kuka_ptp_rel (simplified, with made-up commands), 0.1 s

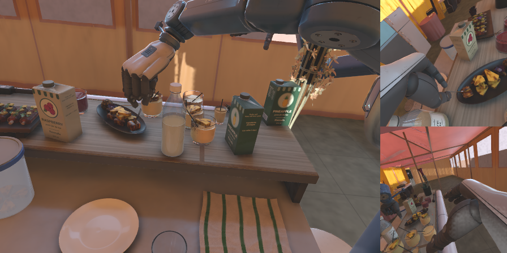R joints 57 32 -38 127 -134 66 -98, 677 47 1392, 15 82 -56, 95 3 30, 136, tips 21 -15 175, 30 148 177, 6 149 178, -18 150 173, -40 147 146. L joints -53 127 44 89 75 -81 108, 807 574 1227, 8 -2 -100, -27 -96 0, 3, tips 21 -48 177, 22 -84 178, 9 -62 106, -14 -57 94, -30 -55 85. Torso joints 494. Camera 310 1080 1558, 44 -74 -51, -83 -55 8

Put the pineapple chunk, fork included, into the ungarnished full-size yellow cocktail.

L: PTP_REL {A1 -0.23, A2 0.05, A3 -0.07, A4 -0.04, A5 -0.08, A6 0.22, A7 0.16}
L: GRIP(3.6)
